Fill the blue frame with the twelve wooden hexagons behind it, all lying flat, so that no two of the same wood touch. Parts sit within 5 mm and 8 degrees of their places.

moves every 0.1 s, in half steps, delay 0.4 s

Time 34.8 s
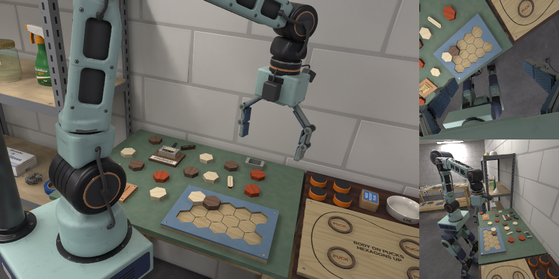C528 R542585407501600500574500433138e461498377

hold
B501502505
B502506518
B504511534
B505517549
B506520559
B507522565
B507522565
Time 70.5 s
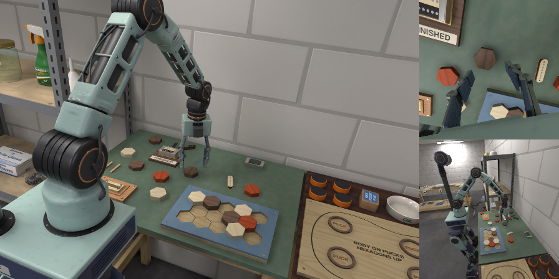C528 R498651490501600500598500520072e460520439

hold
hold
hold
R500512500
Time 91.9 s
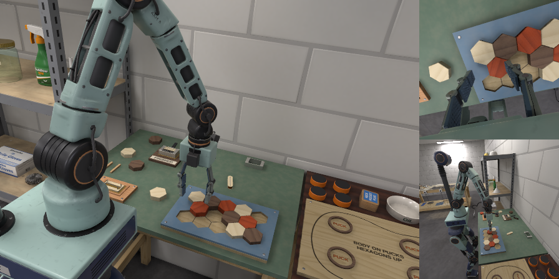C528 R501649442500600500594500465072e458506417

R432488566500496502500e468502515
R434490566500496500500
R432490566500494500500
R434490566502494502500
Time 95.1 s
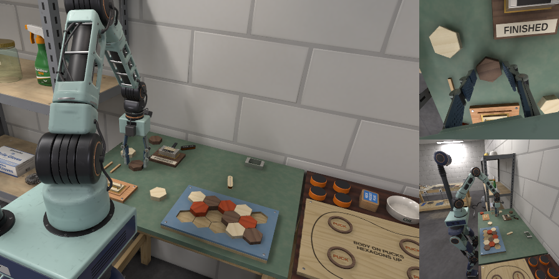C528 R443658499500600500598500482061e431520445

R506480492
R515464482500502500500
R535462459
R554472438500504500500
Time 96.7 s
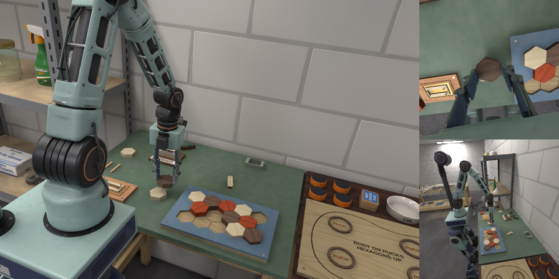C528 R478647459499600501596501474051e447505421

R566498424500504498500
R562502428500506498500
R554508440498506500500
R541512455498504500500
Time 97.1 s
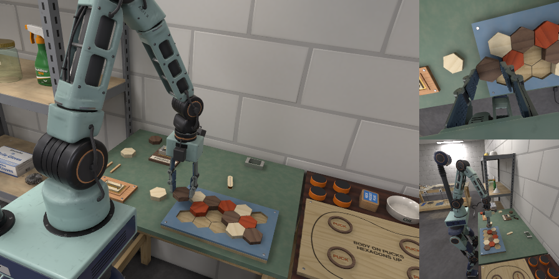C528 R493646442500600500595501469051e453503414

R523516475
R508516490500502498500
R502510498
hold
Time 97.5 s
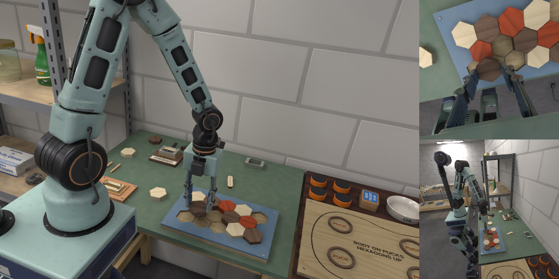C528 R505647427499600500594501466051e459504410

hold
R500500500
R500504502
R500506502
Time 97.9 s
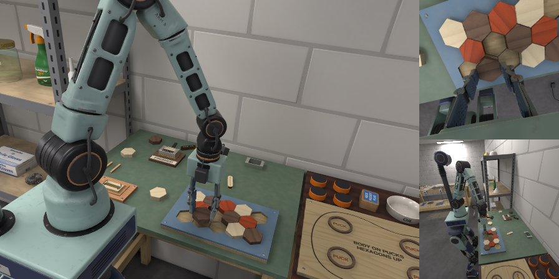C528 R507650424500600500594500465051e463505411

R500508500
R500510500
R500512500
R500512500
R500510500
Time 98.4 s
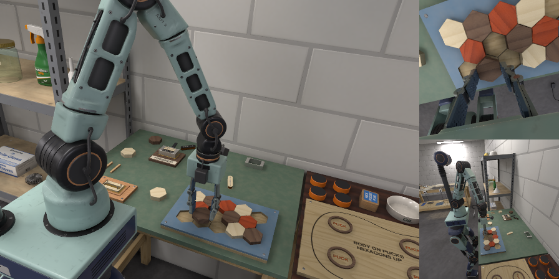C528 R507650425500600500594500465051e463505412

R500510500
R500512500
R500510500
hold
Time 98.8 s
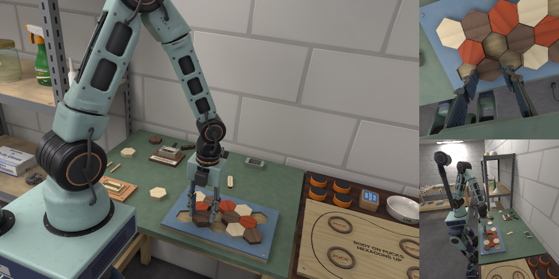C528 R507653425500600500594500465051e465507413

hold
R500500500500500500510
R500502500500500500507
hold
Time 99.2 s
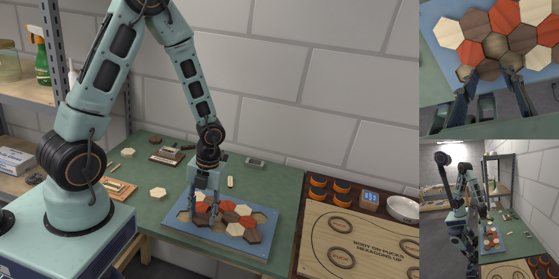C528 R507655425500600500594500465051e467508414

R500500500
R500498500500500500514
R498486502
R494468504500502500500
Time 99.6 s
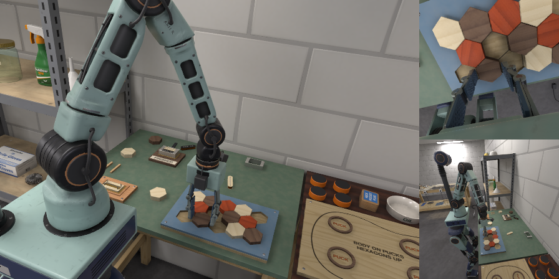C528 R507656425500600500594500465058e468508414

R476458515500508500500
R449456535498516500500
R429464546498522500500
R416476550500522500500
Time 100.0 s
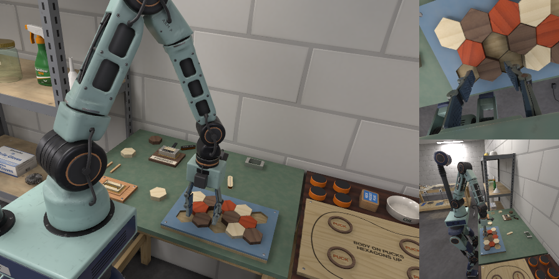C528 R507653425500600500594500465072e466507413

R412484549500522502500
R410486549500522502500
R407488545500522500500
R407490541500524500500
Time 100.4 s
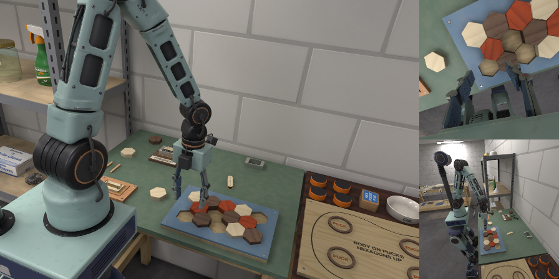C528 R495645433501600500588499453072e453502410

R407492539500524502500
R405492537502524502500
R401494533502524502500
R401494531500522502500
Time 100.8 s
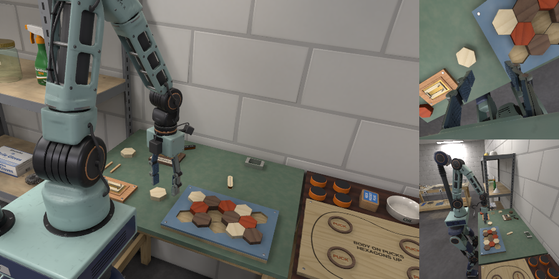C528 R477642443501600500581499441072e443500406

R401494529500522502500
R399496525502524502500
R399498521502524502500
R399500519500522502500
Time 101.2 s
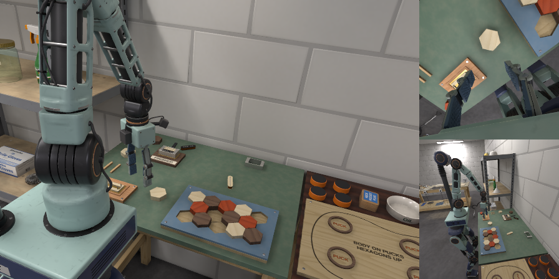C528 R456640451501600500569499427072e437499404

R397502517500522502500
R398506513500524502500
R400514509500524502500
R404524507502522502500e449514529
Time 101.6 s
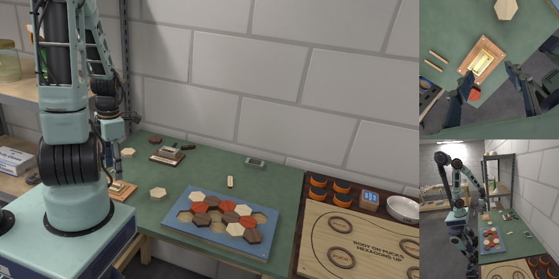C528 R431640457501600500554499416072e432499405

R424536504502522502500e449518533
R454548501500522502500
R482544501500518502500
R496530502500512502500
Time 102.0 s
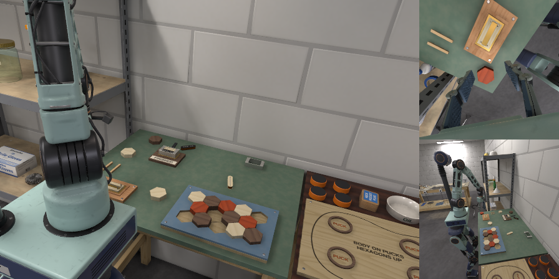C528 R411641460501600499540499408072e424501409

R500516500
R502506500502502502500
hold
R500498500500500500500
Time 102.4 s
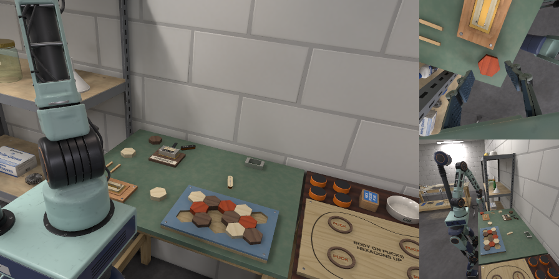C528 R400650460501600500526499403072e414505417

R500500500
hold
R498508500
R498520500
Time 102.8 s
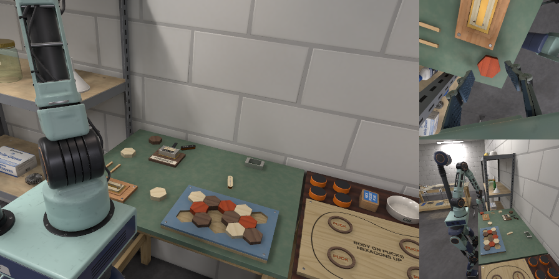C528 R400652460500600500523500403072e414506419

R498526500
R498524500500500500491
R500516500
R500510500
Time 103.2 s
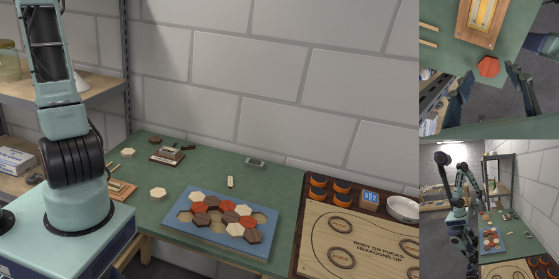C528 R400653460500600500523500403072e413506420

R500504500
hold
R500500500500500500480
hold
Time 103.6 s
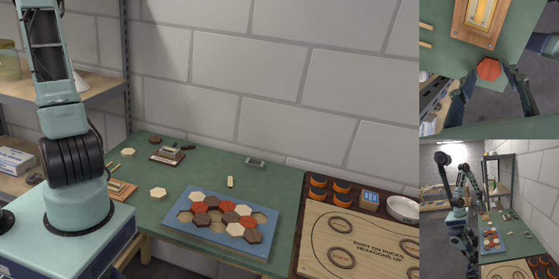C528 R400658460500600500523500403063e411509424

hold
hold
hold
R500486500
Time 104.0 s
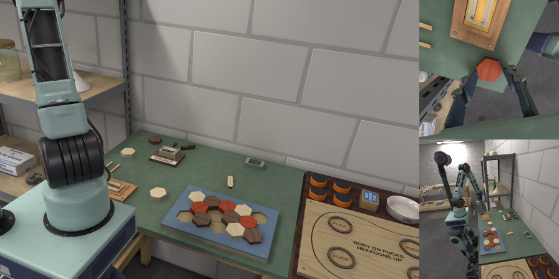C528 R400658460500600500523500403052e411509424

R500466500
R510444498500502500500
R524424499
R548426497500502500490
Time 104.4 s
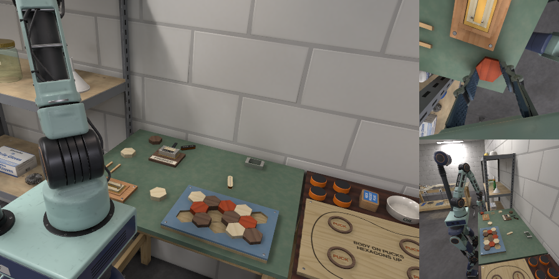C528 R399658460500600500523500403051e411509424

R578444494
R598466493
R604482489
R604492485498502498500
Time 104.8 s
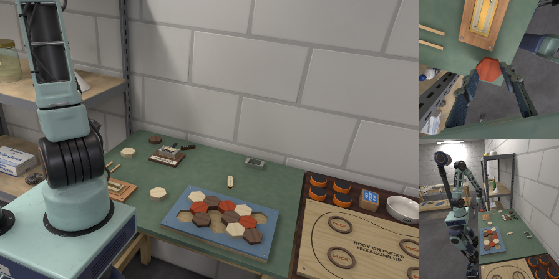C528 R403644460500600501522501402051e417503414

R607496483
R607500481500502498500
R607504479
R605506475
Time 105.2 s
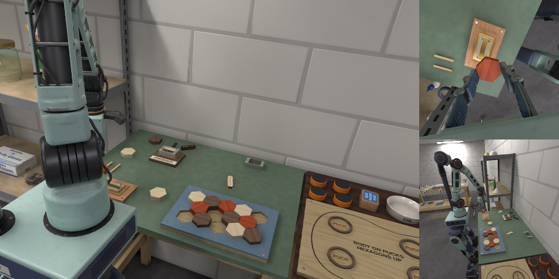C528 R425637458499600500521501402051e428499404

R605508473
R605510471498502498500
R603510469
R601510465500502498500
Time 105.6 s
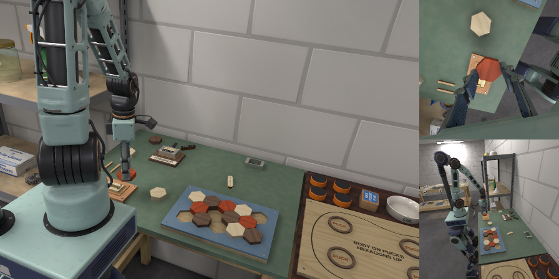C528 R445637454499600500520501402051e435498401

R603512461
R601512459
R597512459498502498500
R597514455
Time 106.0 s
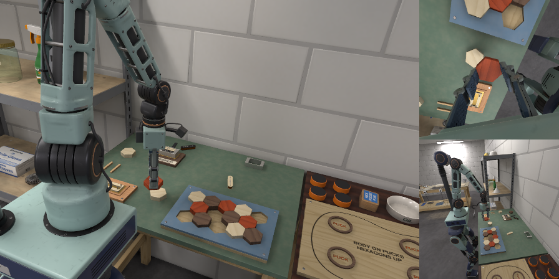C528 R470639446499600500519500402051e439498403

R596514451500502498500
R594516451
R590518449
R575518454
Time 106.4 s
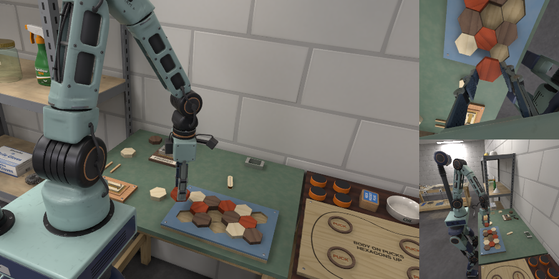C528 R489641437499600500518500402051e446501409

R559518464500502498500e544520517
R537520477e530518517
R518520489e522514511
R506514496
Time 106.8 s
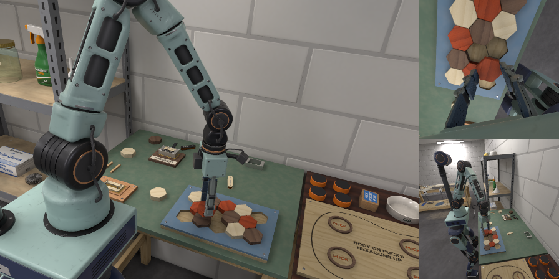C528 R512645425499600500517500401051e459505414

hold
hold
hold
R500502500
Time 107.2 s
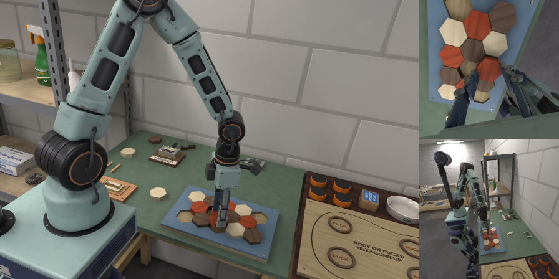C528 R519649420500600500516500401051e467509417

R502504500
R502506500
R500510500
R500512500
R500512498
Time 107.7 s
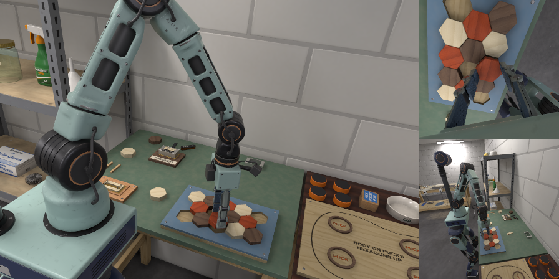C528 R519650420500600500516500401051e467509417

R500510500
R500510500
R500510500
R500512500
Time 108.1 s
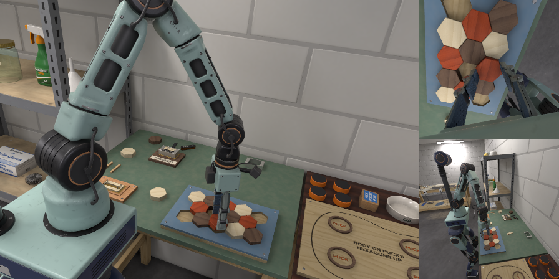C528 R519652420500600500516500401051e469510418

hold
hold
R500500500500500500510
R500500500500500500507
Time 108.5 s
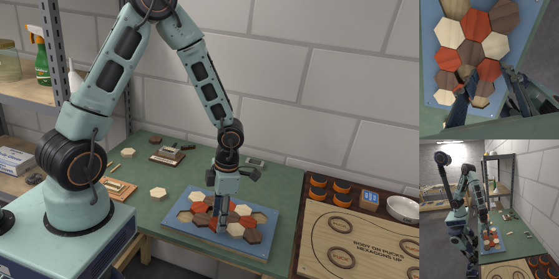C528 R519654420500600500516500401051e471511419

hold
hold
R500500500500500500514
R498486502
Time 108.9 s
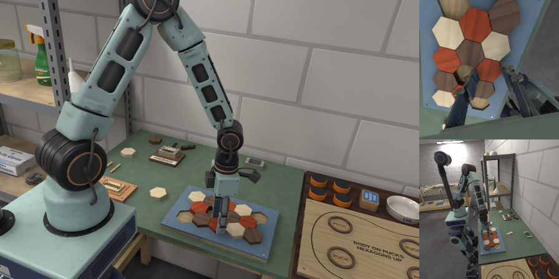C528 R519655420500600500516500401053e471512419

R494466506500498500500
R475456525500492500500
R455458549500484500500
R442468564498480500500
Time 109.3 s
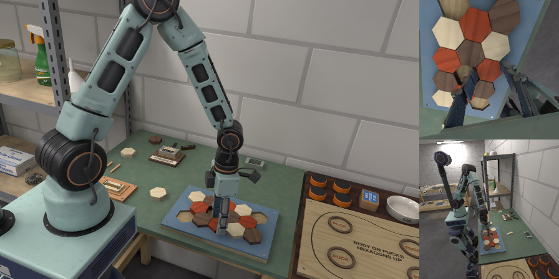C528 R519655420500600500516500401059e471512419

R436478570498478500500
R434486572500478500500
R434488572502478502500
R434488574500478502500
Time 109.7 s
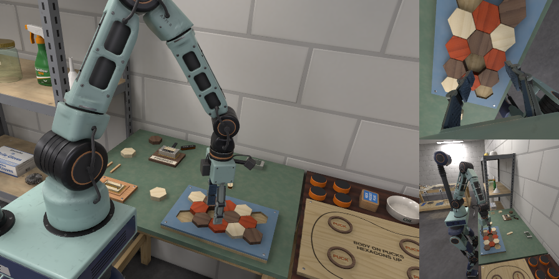C528 R516648424500600500521500402072e462507417

R436490572500480500500
R434492574502480500500
R432494572502478502500
R432494574500478502500
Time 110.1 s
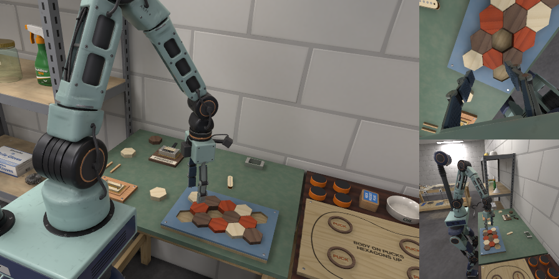C528 R500643442500600500539500408072e451504417

R434494574500480500500
R432494574502478500500
R434496572502478502500
R436496572500480502500
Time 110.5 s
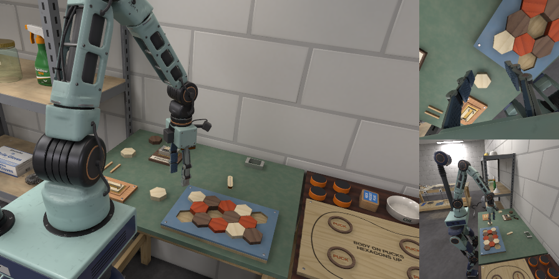C528 R487641456501600500551499414072e445504419

R434498574500480502500
R434498574502478500500
R432498574502478500500
R432500574502478502500
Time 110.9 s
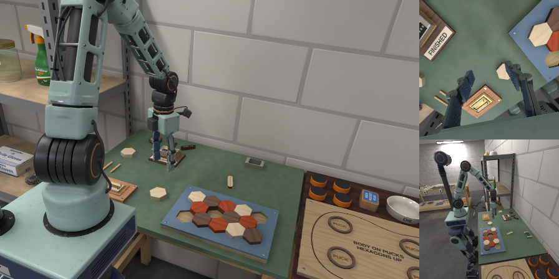C528 R470640475501600500566499425072e439506424

R434502574502480502500
R434504572500480500500
R432506574500478500500e469534543
R434516572502478500500
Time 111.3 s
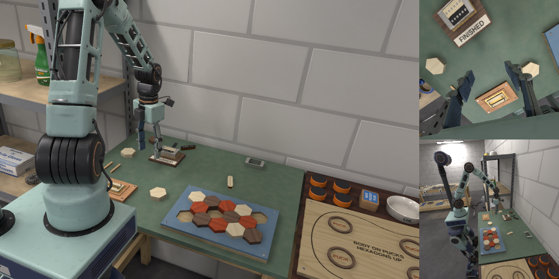C528 R456639492501600500578499437072e434509431

R438526570502478502500
R452536555502478502500
R471548533502480502500
R488542514502484500500
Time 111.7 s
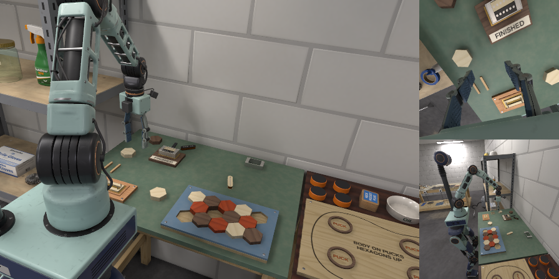C528 R441640508501600499587499450072e428516441

R498528502502490500500
R500514500
hold
hold
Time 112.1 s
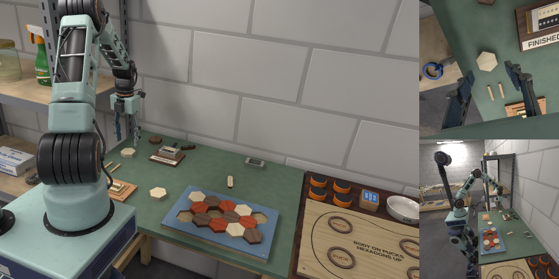C528 R430648520500600499594500465072e425525450

R500500500500498500500
hold
hold
R502508502
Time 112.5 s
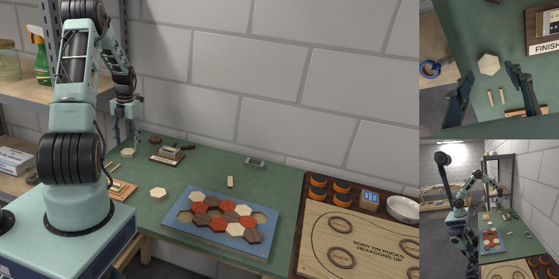C528 R430652520500600500595500470072e425527452

R504520504
R504524504
R502522502500500500491
R500514502
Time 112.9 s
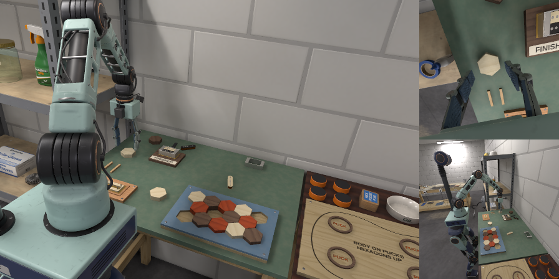C528 R430652520500600500596500470072e425527452

R500508502
R500504500
hold
R500500500500500500480
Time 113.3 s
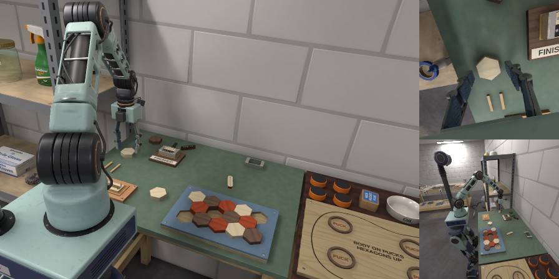C528 R431656521500600500596500470072e425530454

hold
hold
hold
R500494500
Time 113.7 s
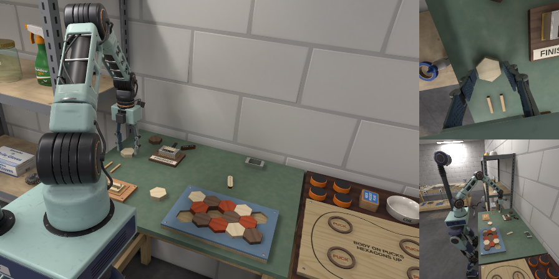C528 R431658521500600500596500470063e425531455

R500474500500502500500
R504452496500506500500
R512430486500514500500
R525422475500520500500
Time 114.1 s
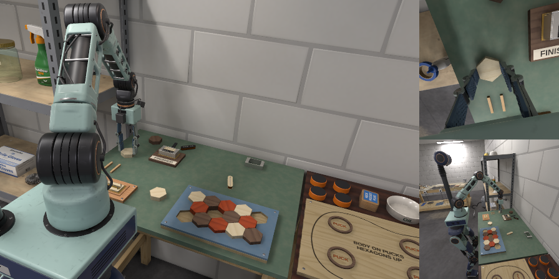C528 R430658521500600500596500470051e425531455

R545434455500522500500
R562456438498522500500
R570476430498524500500
R572486428498524500500
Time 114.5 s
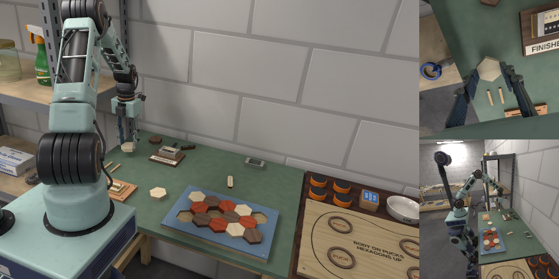C528 R432648520500600500594500465051e426525450

R574494428498522500500
R572500428498522500500
R574502426498524500500
R574502426500524498500
